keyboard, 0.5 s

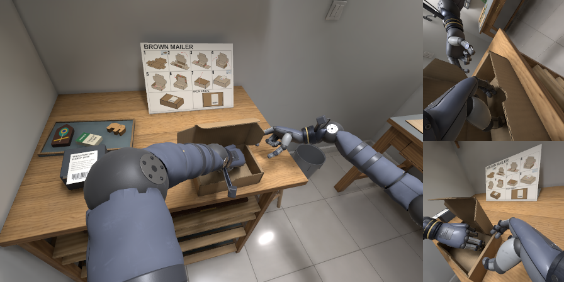R 245 510 501, -70 58 -43, -53 -1 85, 54, tips 15 13 124, 24 84 125, 6 80 125, -10 40 66, -21 39 60. L 124 588 466, -14 91 39, -89 5 -45, 52, tips 15 -13 125, 23 -80 126, 7 -80 125, -9 -40 66, -22 -39 60. Base. Camera 1437, 8 70 71, 99 -11 0

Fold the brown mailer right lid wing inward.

R> a17 r7 s6 x3 index 0 -2 0 L> index 1 -1 0
